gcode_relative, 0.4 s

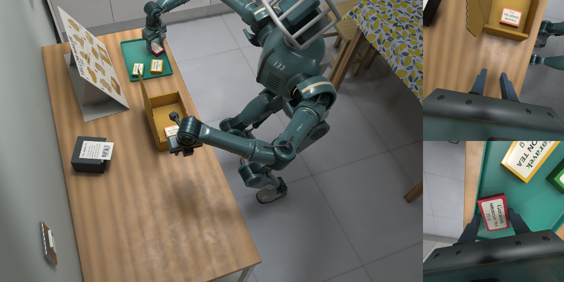R 476 -448 828, 0 -1 -100, 90 44 -1, 62. L 560 243 981, 4 -26 -97, -100 1 -4, 30. Base. Camera 769 920 2120, -24 -50 -83, -94 34 6

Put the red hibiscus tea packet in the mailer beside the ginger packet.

T1 G91 G1 X-0.4 Y0.0 Z0.2 A0.2 B0.0 C0.1 S55.1
